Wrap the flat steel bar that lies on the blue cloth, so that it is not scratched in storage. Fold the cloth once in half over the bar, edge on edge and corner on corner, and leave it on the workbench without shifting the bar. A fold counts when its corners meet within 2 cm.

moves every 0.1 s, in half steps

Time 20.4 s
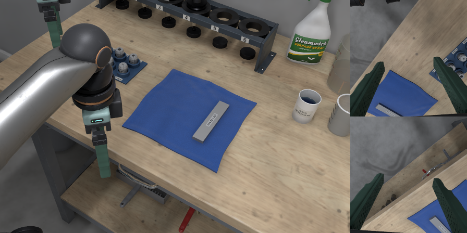C547 R474639352500600500476500597080e434595295 L443629417501600500477500597080e382598442

hold
R500502503502504501500 L500500500500504497500
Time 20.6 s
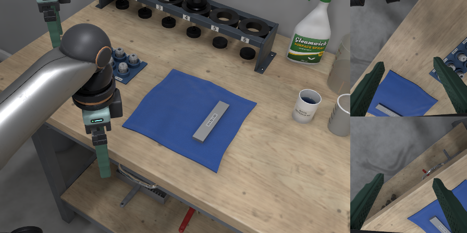C547 R474639352500600500476500597080e434595295 L443629417501600500477500597080e382598442

R501502508503510503494 L500502500498508490494
R501504514506518505500 L500502500496514483500
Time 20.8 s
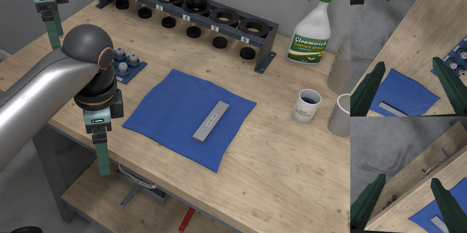C547 R474639353499600501479498598074e434596296 L443630417504600500480501598078e380599443

R500508521508526506496 L500504503494520479492
R504512524509532508500 L500504503494522476500
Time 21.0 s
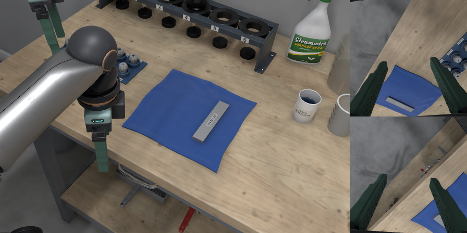C547 R474641356497600505492494600070e435596296 L443630417513599496490505599070e377601446

R504512527510532506496 L502504501493524474496
R504510527510532506500 L502504501493524474500
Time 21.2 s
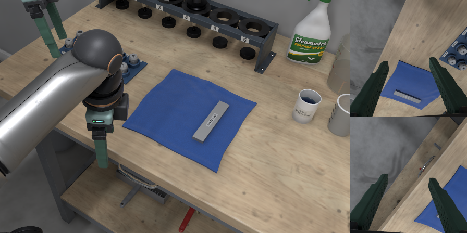C547 R475642359495599510504490599066e436597297 L443631418523597492500508600066e373604450

R504510527509532508496 L500504503493524474496
R504510527511532509500 L500506503493524474500
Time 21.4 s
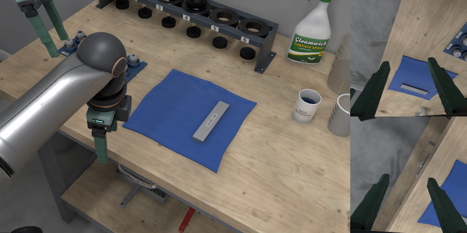C547 R475643362493599514516488598062e437598298 L443631418531594488509510599062e369608454

R504510527512532507496 L502506501493524474496
R502510525510532506500 L502504501493524474500
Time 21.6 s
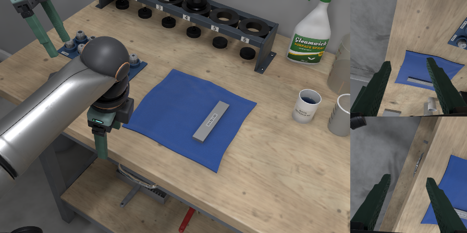C547 R476644364493598519529484594058e437599298 L443632418539590482520511597058e366612457

R502510525509532508500 L500504503492522475500
R504510527509532508500 L500506503492522475500
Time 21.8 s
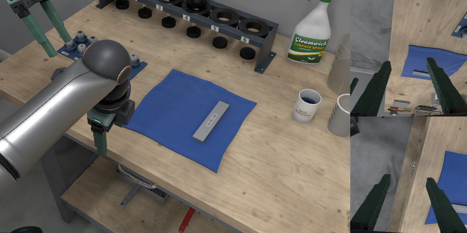C547 R476645367492597523540482590058e438599298 L443632418546586476529511595058e363617461

R504512527512530507500 L502506501493524474500
R502512525512530507500 L502506501493524474500
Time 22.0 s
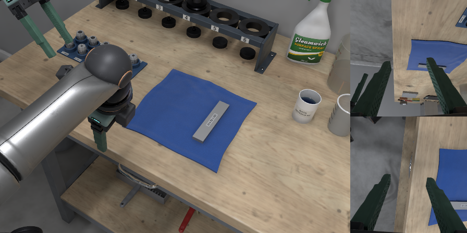C547 R476646370492596528551479584058e438600297 L443633418552580470538510592058e360623463

R504510527509532508500 L500506503493524474500
R502508525509530508500 L500504503494522476500
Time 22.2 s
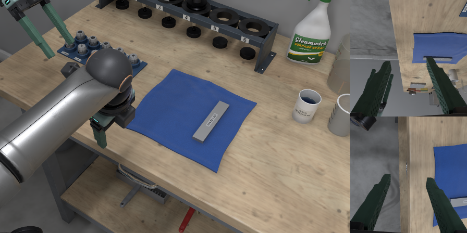C547 R476647373493595532561479576058e438600297 L443633419556574463547508588058e357629465

R502508523509526505500 L499504502494520479500
R503506515507520504500 L500504500496516483500
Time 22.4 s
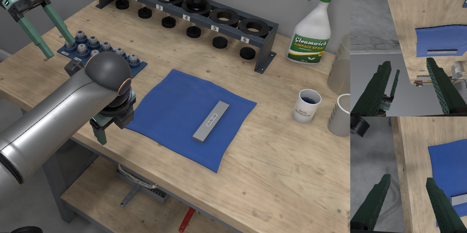C547 R477648375494593536568477570058e438600297 L443633419559569457554506584058e355633466

R502504510505514504500 L500502500496510489500
R502502504
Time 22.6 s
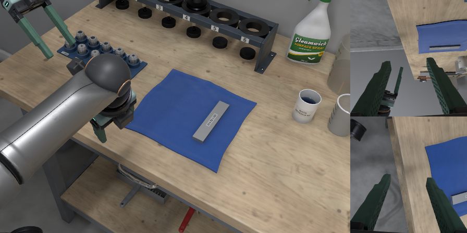C547 R477649376495593537571478566058e438599296 L443634419560566455557505582058e353636467

hold
R499500502 L500500500500500500500
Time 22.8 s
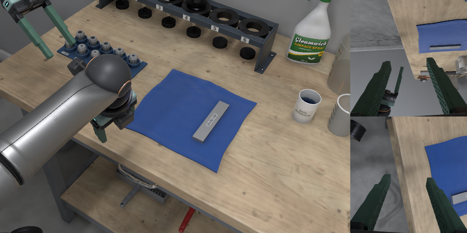C547 R477649376495593537571478566058e438600296 L443634419559566455557505582058e353636467

hold
hold
hold
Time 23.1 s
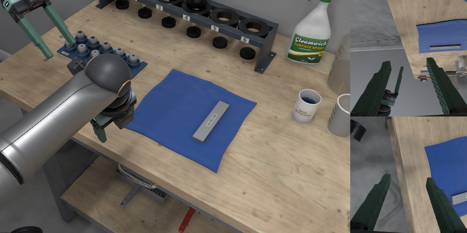C547 R477649376495593537571478566058e438600296 L443634419560566455557505582058e353636467

L500502503501500498500
L501502506
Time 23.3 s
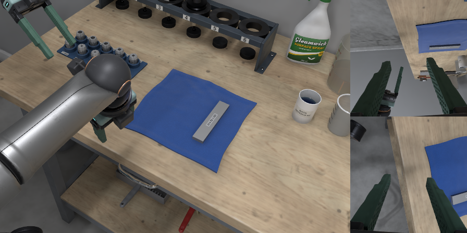C547 R477649376495593537571478566058e438600296 L443634419560566455557505582058e353636467

L499502510504500498500
L501504514507500498500
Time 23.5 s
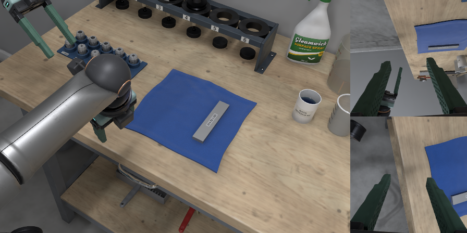C547 R477649376495593537571478566058e438600296 L443634420560566456557503582058e353637467

L500504518508500496500
L500506521507500495500
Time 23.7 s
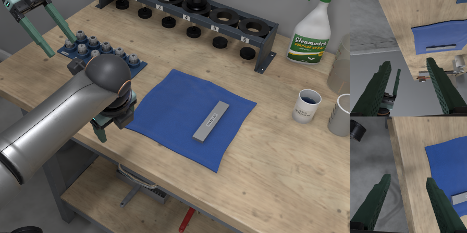C547 R477649376495593537571478566058e438600296 L444635422561567458557499582058e353637467

L501508524508500494500e484508500
L499508526511500493500e483504499
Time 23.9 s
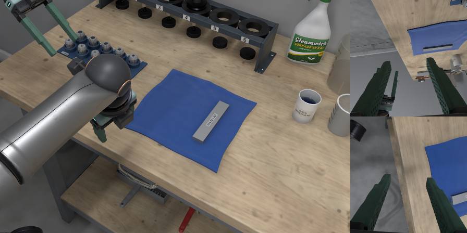C547 R477649376495593537571478566058e438600296 L444636425563567460557495582058e351638467

L500508528514500493500e487508500
L500512531512500495500e487510500
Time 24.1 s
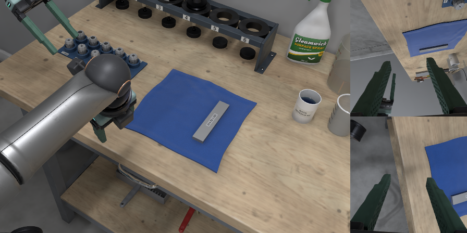C547 R477649376495593537571477566058e438600296 L444636427564567463557491582058e350639467

L500514531512502495500e487510500
L500512531515504492500e489516501
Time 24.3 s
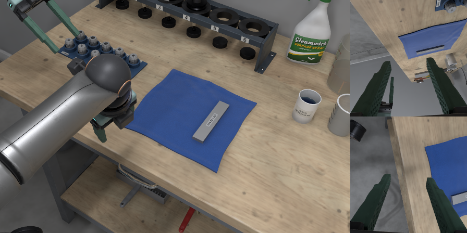C547 R477649376495593537571478566058e438600296 L443638432566567466557485581058e348640467

L501516533515504492500e492518501
L503518531515504492500e492520501
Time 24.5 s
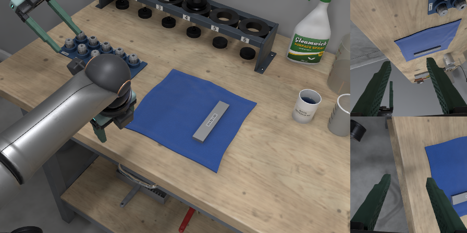C547 R477649376495593537571478566058e438600296 L444640436568567469558478579058e347642467

L504518527516506493500e494516501
L504518524518508494500e499516502
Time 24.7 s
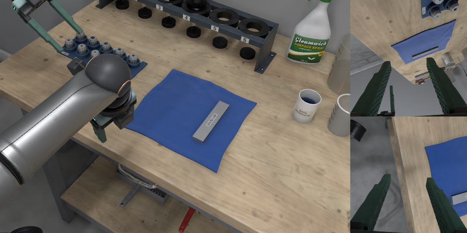C547 R477649376495593537571478566058e438600296 L444642438569567471559472576058e347644467

L506520524518508494500e500522503
L507520519516510493500
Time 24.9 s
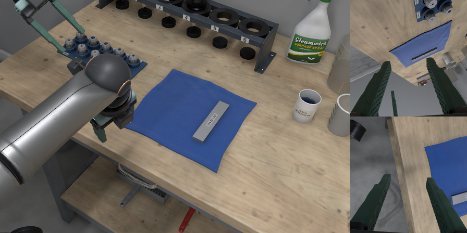C547 R477649376495593537571477566058e438600296 L445644441570567473561465572058e347646467

L510522516519512493500
Re498500499 L514520512521512494500e509516502
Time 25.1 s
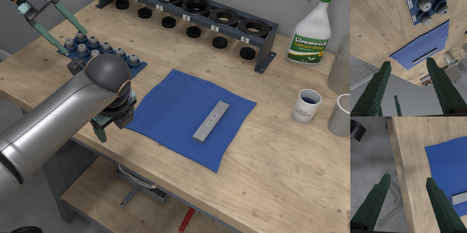C547 R477649376495593537571478566058e438600296 L446645442570567474562460567058e347649468

L515520507521514494500e514516502
L519518503525518492500e519520505
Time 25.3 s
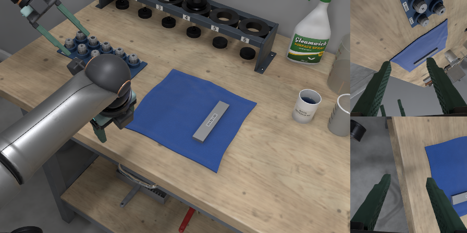C547 R477649376495593537571477566058e438600296 L447648443571567476565453560058e348650468

Re500498500 L521520500526520493500e523516504
L521518497525518495500e523510506
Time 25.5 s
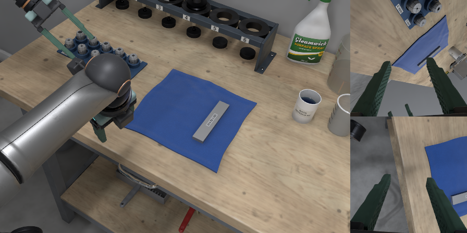C547 R477649376495593537571478566058e438599296 L449650443570567478568446550058e351652468

L521514494524518494500e523508504
L521512491525518495500e523506504
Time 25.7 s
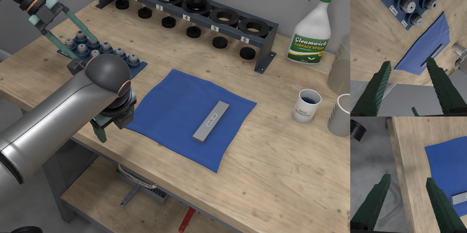C547 R477649376495593537571478566058e438599296 L452651443570568479569440540058e353653468

L521510491525518495500e523500504
L522508490525518495500e523496504
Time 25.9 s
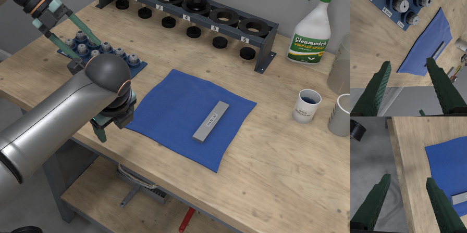C547 R477649376495593537571478566058e438599296 L454652442570569481571436530058e356653469

L520506488524518496500e523494504
Re500502500 L520504488525518498500e523490501
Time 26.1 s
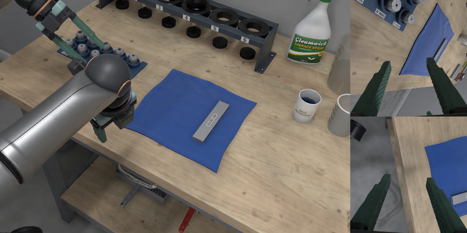C547 R477649376495593537571478566058e438599296 L456653440570570482572433519058e358653469

L516502490524516496500e520490504
Re498502499 L515500492524514496500e516490500
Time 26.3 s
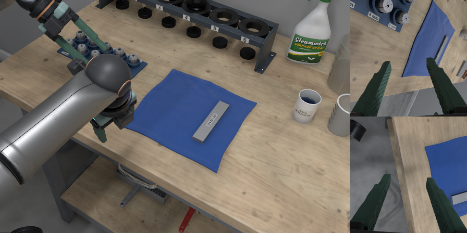C547 R477649376495593537571477566058e438599296 L458653440570570485572431509058e361652469

R500500500 L515500492524514496500e518490497
L514498493523512498500e515488497
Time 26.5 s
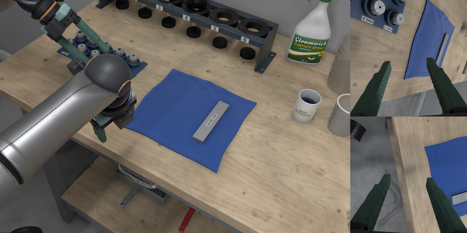C547 R477649376495593537571477566058e438600296 L459653439570571488571430498058e363650469

L511500493520512498500e513488497
L509498495517510498500e510486498
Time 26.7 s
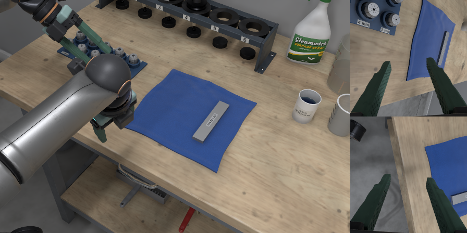C547 R477649376495593537571478566058e438599296 L461653438569571490571430490058e364649469

L510498498515508497500e507486498
L508498499514506499500
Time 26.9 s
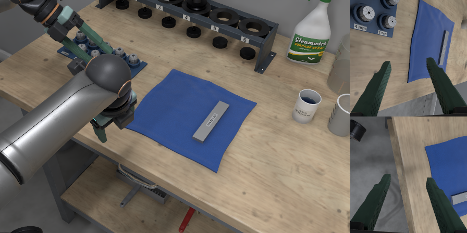C547 R477649376495593537571478566058e438600297 L461653438570571491570430486058e365648469

L504498498511506499500
L504498498508504499500
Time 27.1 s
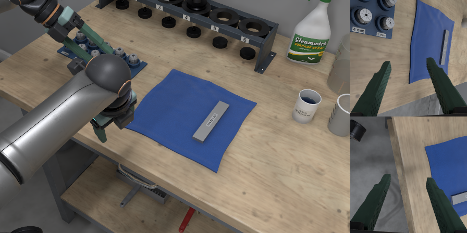C547 R477649376495593537571478566058e438600297 L462653438570571493569431480058e366647469

L503498500506502499500
L500500500503502500500
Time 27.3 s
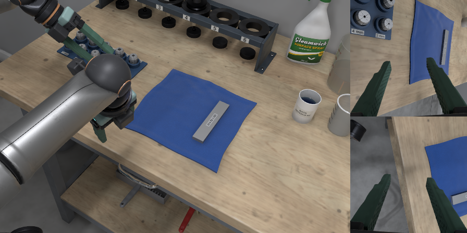C547 R477649376495593537571478566058e438600297 L462652438570571494569431479058e367647468

hold
hold
hold
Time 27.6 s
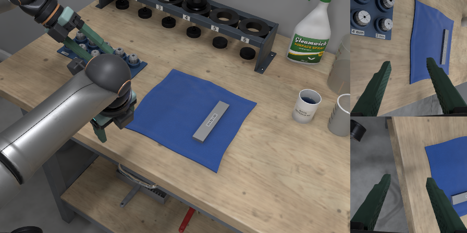C547 R477649376495593537571478566058e438600297 L462653438570571494569431478058e367647468

R501502506502508501497 L507502501503500503497e510490498
R503504513506516502494 L516502503508500506500
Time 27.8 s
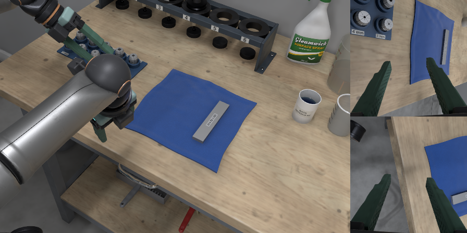C547 R477649376495593537572478566057e438599297 L462653438570572494569431478057e367646468

R504508524509524505500e505506497 L527502505512500510497
R504512532509530508496e510512501 L538506508517502514493
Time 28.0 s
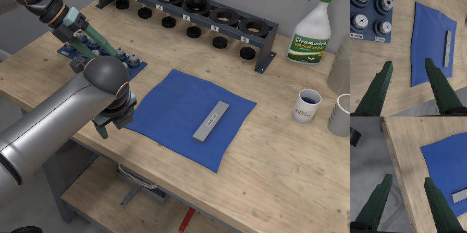C547 R477649379497591541578477558052e439600296 L465653438567575498572435475052e372645468

R505516538509532508500 L546508510518502515500
R505516541512534507496 L549508510518502515497
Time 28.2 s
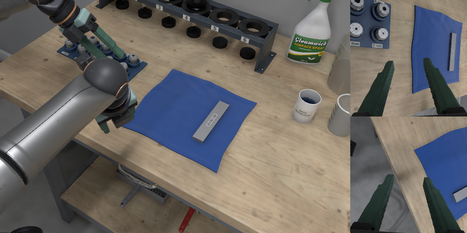C547 R478651382498590543584478550048e439601297 L469654439563578501574440471048e379644466

R505518541512534507500 L549510510518502515500
R505518541511534509497 L549512513518502515496
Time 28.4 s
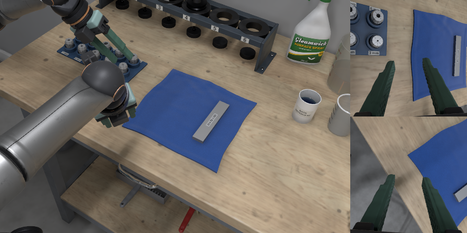C547 R478653388502588548591479535044e439601298 L476655441557582507578448465045e387642463

R505518541511534509500 L548514511518502515500
R505522541512534507496 L548516511518502515496
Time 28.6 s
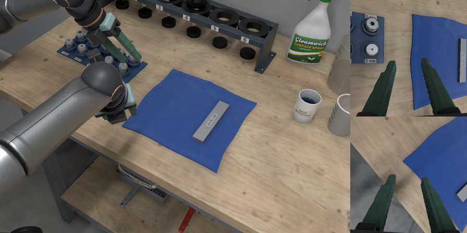C547 R479655392506586551596481522041e438601301 L481656442552585512581456462041e394641460

R505524538510534506500 L546518510518502515500
R506524536510534506497e496504520 L546518510518500513497
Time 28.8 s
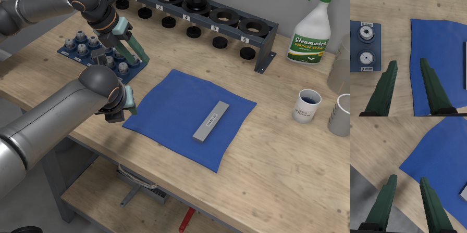C547 R479658396510584553598483509037e437601303 L486658443547587517583463458037e400639456

R505524535512534507500e500508518 L546520510518500513500
R506526534511534509500e500510518 L545524509518502515500
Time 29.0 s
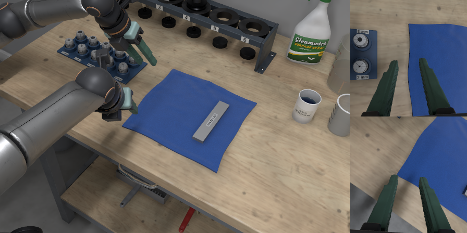C547 R480660400515582555599486495034e437602305 L491660444542588523585471456034e405638452

R504528532509534508500e498508522 L540526508518502515500
R503530531512534507500e494506523 L538526508517502514500
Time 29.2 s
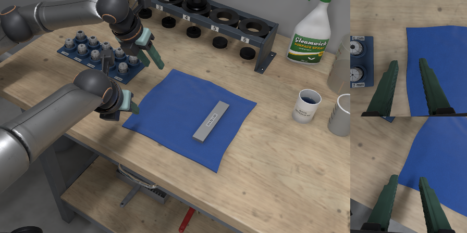C547 R480663404519581556598489482034e437603308 L496663445537588529586479454034e411637447

R502526523512534507500e489502522 L530524507518502513500
R503522518510532506500e488500521 L525522505518502513500
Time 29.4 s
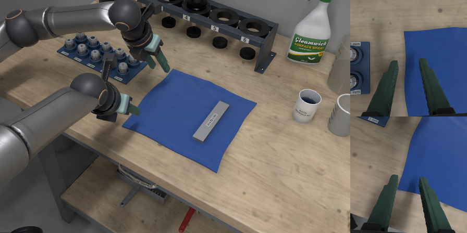C547 R481667407524579557595493470034e436603310 L499666446532588534587487452034e415637442

R500518516509528508500e489498519 L519518503515502513500
R502516510508524506500e490500515 L515516504514502512500
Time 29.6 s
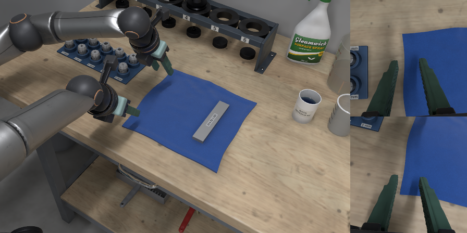C547 R481669408528578557591497459034e435603312 L502668447528588539587494451034e419636438

R501512506505518504500e494500510 L509512502509502508500
R499506504503510503500e498500506 L504508501506500502500
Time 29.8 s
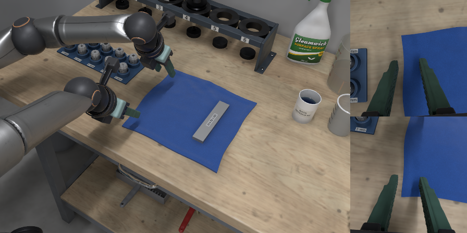C547 R481670409530577556588499453034e434603313 L503670447525587542587499450034e421637435

R500502503502504501500 L502502501503500500500
hold
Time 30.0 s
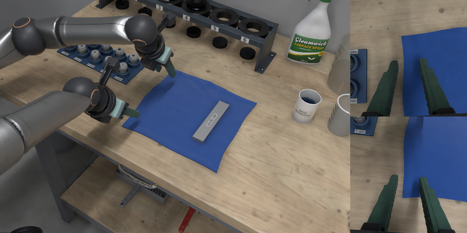C547 R481670409531577556587500451034e434603314 L503670447525586543587500450034e421637435

L501500498
hold
hold
